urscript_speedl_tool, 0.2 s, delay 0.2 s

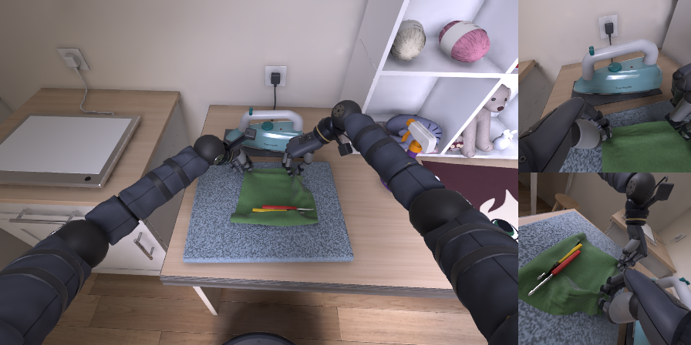R 115 578 488, 0 100 -3, -100 0 0, 0, tips 18 49 120, 25 61 125, 7 56 124, -10 43 56, -22 42 51. L -32 588 515, 45 89 -2, 14 -9 -99, 0, tips 15 -42 125, 21 -51 126, 5 -49 126, -13 -47 122, -28 -49 109. Base. Head 0 50. Camera 1378, 0 77 64, 100 0 0

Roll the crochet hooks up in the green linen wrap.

speedl(in_tool([0.031, 0.002, -0.056, 0.00, 0.00, 0.07]), a=5) # right
rq_move(255) # right
set_thumb([0.000, 0.000, 0.000]) # right
set_index([0.000, 0.000, 0.000]) # right
set_middle([0.000, 0.000, 0.000]) # right
set_ring([0.000, 0.000, 0.000]) # right
set_little([0.000, 0.000, 0.000]) # right
speedl(in_tool([0.030, 0.036, -0.080, -0.05, -0.05, 0.02]), a=5) # left
rq_move(255) # left
set_thumb([0.000, 0.000, 0.000]) # left
set_index([0.000, 0.000, 0.000]) # left
set_middle([0.000, 0.000, 0.000]) # left
set_ring([0.000, 0.000, 0.000]) # left
set_little([0.000, 0.000, 0.000]) # left
set_base([0.000, 0.000, 0.00])
set_head([0.00, 0.00])
